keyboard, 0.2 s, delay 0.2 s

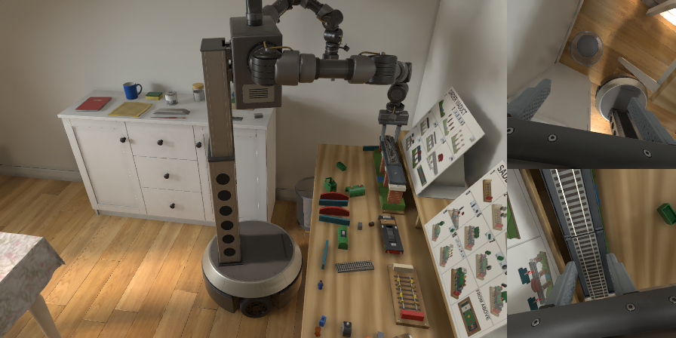R 557 754 1383, 0 100 0, -98 0 18, 43. L 393 657 1934, 0 100 0, 7 0 -100, 110. Base. Camera 1716, -2 54 84, 100 3 0

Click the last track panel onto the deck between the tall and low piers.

R> a16 f1 s42
